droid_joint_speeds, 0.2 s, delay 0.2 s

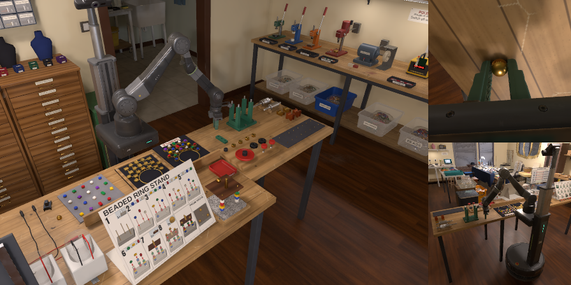R joints -75 56 84 0 39 7, 259 489 15, 0 0 -100, 92 -38 0, 19. Torso joints 525. Base. Camera 1551 -652 1065, -62 54 -56, 65 76 1

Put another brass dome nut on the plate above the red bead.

[0.05, -0.26, 0.02, 0.00, 0.24, -0.12, 0.88, 0.000, 0.000, 0.000, 0.00]
